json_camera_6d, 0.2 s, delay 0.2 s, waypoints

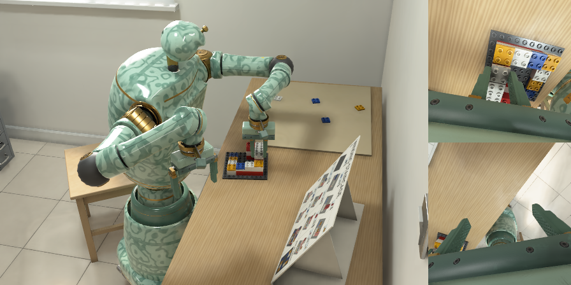R -53 120 1465, 5 83 56, -85 33 -41, 110. L 159 39 1859, 5 83 56, -99 -1 11, 31. Base. Camera 1144, -5 -83 -56
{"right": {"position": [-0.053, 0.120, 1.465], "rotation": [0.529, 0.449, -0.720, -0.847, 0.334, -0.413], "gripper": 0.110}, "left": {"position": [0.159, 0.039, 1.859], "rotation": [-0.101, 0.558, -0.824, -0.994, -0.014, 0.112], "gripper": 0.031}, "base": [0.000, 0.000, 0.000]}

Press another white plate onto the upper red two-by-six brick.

{"right": {"position": [-0.052, 0.120, 1.466], "rotation": [0.529, 0.449, -0.721, -0.847, 0.334, -0.413], "gripper": 0.110}, "left": {"position": [0.160, 0.044, 1.864], "rotation": [-0.110, 0.557, -0.823, -0.993, -0.018, 0.120], "gripper": 0.020}, "base": [0.000, 0.000, 0.000]}
